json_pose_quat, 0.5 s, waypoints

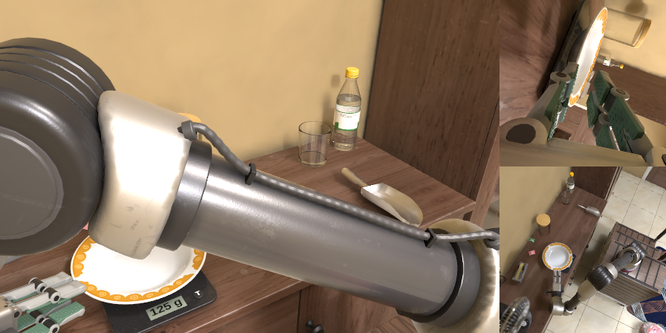R 596 -502 79, -87 -41 -28, -25 -12 96, 24. Camera 614 39 570, -45 -74 -50, -86 51 1
{"arm": {"position": [0.596, -0.502, 0.079], "rotation": [0.509, 0.675, -0.427, -0.320], "gripper": 0.024}}

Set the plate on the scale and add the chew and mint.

{"arm": {"position": [0.597, -0.506, 0.093], "rotation": [0.500, 0.685, -0.426, -0.316], "gripper": 0.054}}
